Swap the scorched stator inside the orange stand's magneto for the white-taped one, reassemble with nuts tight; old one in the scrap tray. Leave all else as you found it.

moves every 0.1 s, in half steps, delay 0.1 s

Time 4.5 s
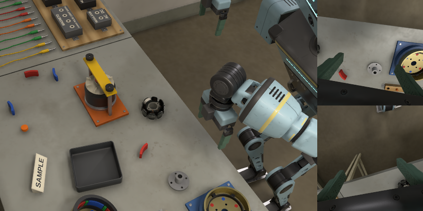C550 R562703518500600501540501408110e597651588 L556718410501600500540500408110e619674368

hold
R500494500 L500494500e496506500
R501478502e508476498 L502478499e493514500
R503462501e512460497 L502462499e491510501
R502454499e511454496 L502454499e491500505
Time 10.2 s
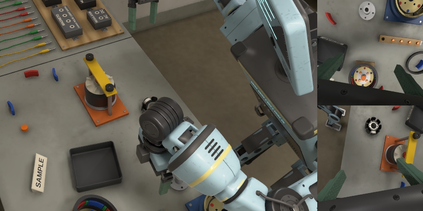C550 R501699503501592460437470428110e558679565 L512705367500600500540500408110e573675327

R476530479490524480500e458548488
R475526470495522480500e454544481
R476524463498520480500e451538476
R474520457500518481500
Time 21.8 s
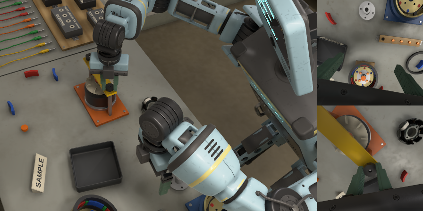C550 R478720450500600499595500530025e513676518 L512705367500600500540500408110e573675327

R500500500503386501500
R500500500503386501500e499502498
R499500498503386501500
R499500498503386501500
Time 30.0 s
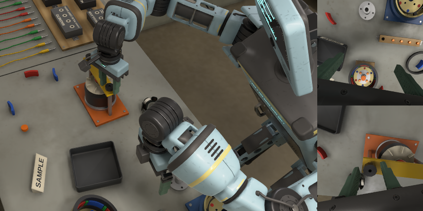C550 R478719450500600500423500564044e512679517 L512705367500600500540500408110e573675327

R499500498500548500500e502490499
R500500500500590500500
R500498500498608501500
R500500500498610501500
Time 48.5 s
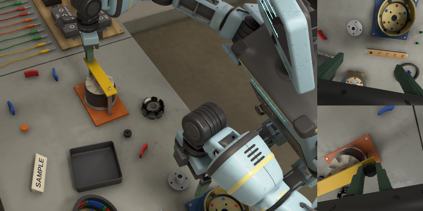C550 R459720484500600499463501593025e519677530 L534706366500600500540500408110e588666313

hold
R500500500502500499500
hold
R500500500
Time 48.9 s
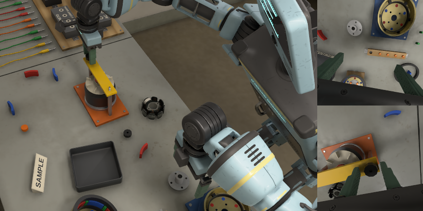C550 R459720484500600500456500590044e519677530 L534706366500600500540500408110e588666313

hold
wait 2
R499500503500508500500
R499500503500548500500
R500500500498590501500e500496500
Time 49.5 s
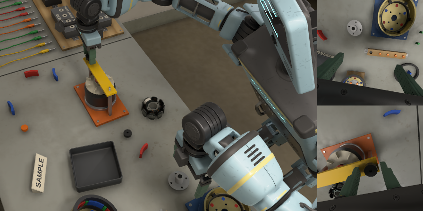C550 R459719484500600500471500596044e519677530 L534706366500600500540500408110e588666313

R500500500499610503500
R500498500501612502500
R500500500500612500500e503496501
R500502500498614501500
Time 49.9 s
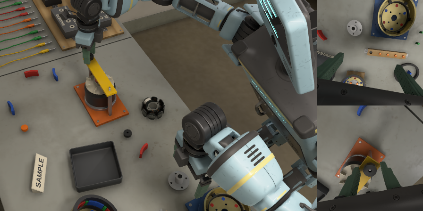C550 R459719484500600500542500591044e519676530 L534706366500600500540500408110e588666313

R500500500498614501500
R500500500500614500500e503494501
R500500500500614500500
R500498500501614502500
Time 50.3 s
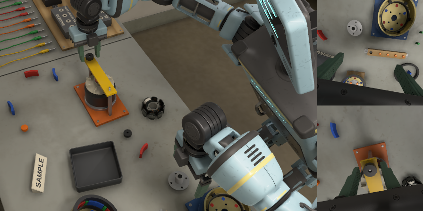C550 R459719484500600500596500528044e519675530 L534705366500600500540500408110e588666313

R500502500500614500500
R500500500498614501500e499494498
R500500500499612503500
R500498500501614502500
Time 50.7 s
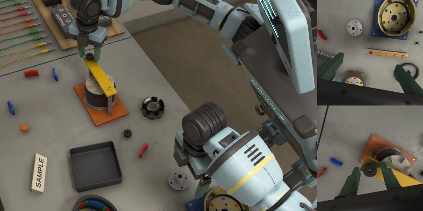C550 R459720484500600500584500446044e519675530 L534706366500600500540500408110e588666313

R500500500500614500500e502492499
R500500500498612501500
R500498500498614501500
R501502502498614501500
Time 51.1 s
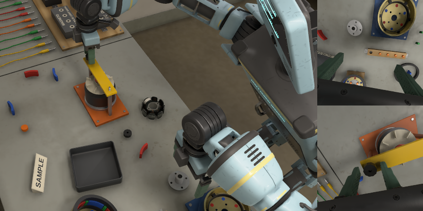C550 R459719484500600500515500401044e519674530 L534705366500600500540500408110e588666313

R500502500500614500500e499498498
R500500500500614500500
R499498498499614503500e503490501
R500500500499614503500
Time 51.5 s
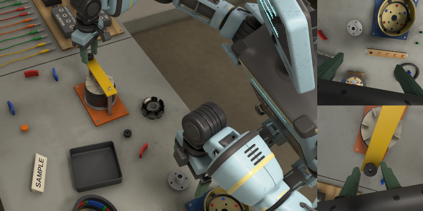C550 R459720484500600500427500432044e519673530 L534706366500600500540500408110e588666313

R500500500498614501500
R501500502500614500500
R498500501500610500500e502494499
R500500500499590503500
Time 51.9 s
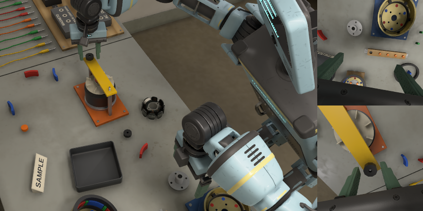C550 R459720484500600500400500500044e519673530 L534706366500600500540500408110e588666313

R500500500499562503460
R500500500500532500460
R500500500499510498460
R500500500500500500471
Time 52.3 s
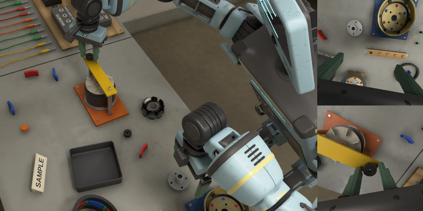C550 R459719484500600500408500539025e519673530 L534705366500600500540500408110e588666313

R500500500500496500500
R500500500500462500500
R500500500500416500500e500496500
R500500500502392499500
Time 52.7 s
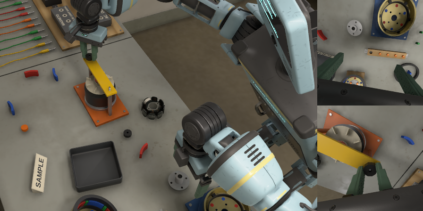C550 R459719484500600500402500519025e520673530 L534706366500600500540500408110e588666313

R500500500502388499500
R500500500502386499500
R500500500502386499500e499500498
R500500500503386498500
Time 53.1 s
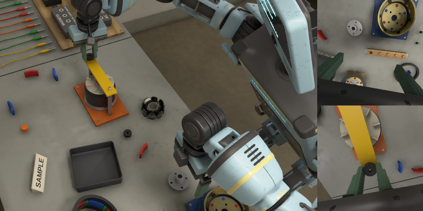C550 R459719484499600499421499439025e520674531 L534706366500600500540500408110e588666313

R500500500503386498500
R502500499503386498500e498500497
R502500499503386498500
R501500502503386498500
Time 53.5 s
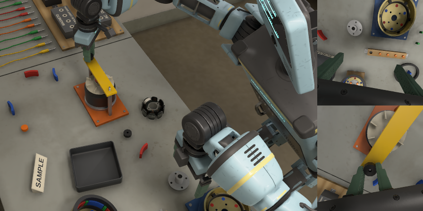C550 R459719484499600499505499400025e519674531 L534705366500600500540500408110e588666313

R501500502503386498500e497500495
R501500502504386500500
R501500502504386500500
R501500502504386500500e498498497
